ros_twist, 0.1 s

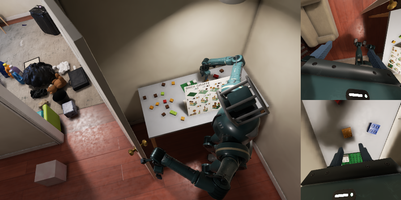R 233 -650 81, -1 0 -100, -60 80 1, 47. L 431 367 491, 0 0 -100, 0 -100 0, 110. Base. Camera 271 639 1625, 23 -52 -82, -97 -21 -14

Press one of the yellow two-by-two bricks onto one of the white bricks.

right_twist: {linear: {x: -0.078, y: -0.066, z: -0.070}, angular: {x: 0.03, y: -0.05, z: 0.12}}
right_gripper: {position: 0.047}
left_twist: {linear: {x: 0.000, y: 0.000, z: 0.000}, angular: {x: 0.00, y: 0.00, z: 0.00}}
left_gripper: {position: 0.110}
cmd_vel: {linear: {x: 0.000, y: 0.000}, angular: {z: 0.00}}
